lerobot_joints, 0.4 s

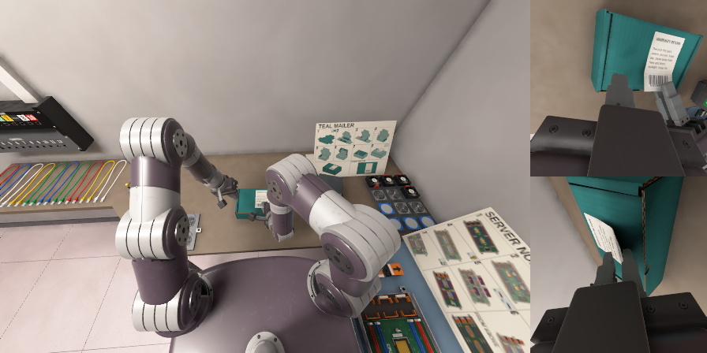R joints -31 17 63 109 15 -59 106, 402 -39 942, 75 20 -63, -65 6 -76, 13. L joints -4 36 5 118 62 23 -57, 441 87 985, 13 -35 -93, -7 -94 34, 0. Torso joints 786. Base. Head -5 52. Camera 17 -6 1655, 61 -5 -79, -9 -100 0
{"right_j1.pos": -31.3, "right_j2.pos": 16.5, "right_j3.pos": 63.4, "right_j4.pos": 108.5, "right_j5.pos": 14.8, "right_j6.pos": -59.4, "right_j7.pos": 105.6, "right_grip.pos": 14, "left_j1.pos": -4.1, "left_j2.pos": 36.0, "left_j3.pos": 5.3, "left_j4.pos": 118.3, "left_j5.pos": 61.9, "left_j6.pos": 22.5, "left_j7.pos": -57.0, "left_grip.pos": 0, "t1.pos": 786.2, "forward.pos": 0.0, "left.pos": 0.0, "turn_left.pos": 0.0, "pan.pos": -4.9, "tilt.pos": 52.0}

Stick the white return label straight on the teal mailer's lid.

{"right_j1.pos": -28.8, "right_j2.pos": 14.8, "right_j3.pos": 63.6, "right_j4.pos": 110.3, "right_j5.pos": 9.5, "right_j6.pos": -58.6, "right_j7.pos": 107.4, "right_grip.pos": 14, "left_j1.pos": -4.2, "left_j2.pos": 36.0, "left_j3.pos": 5.3, "left_j4.pos": 118.3, "left_j5.pos": 61.9, "left_j6.pos": 22.5, "left_j7.pos": -56.9, "left_grip.pos": 0, "t1.pos": 786.2, "forward.pos": 0.0, "left.pos": -0.1, "turn_left.pos": 0.0, "pan.pos": -4.9, "tilt.pos": 51.9}
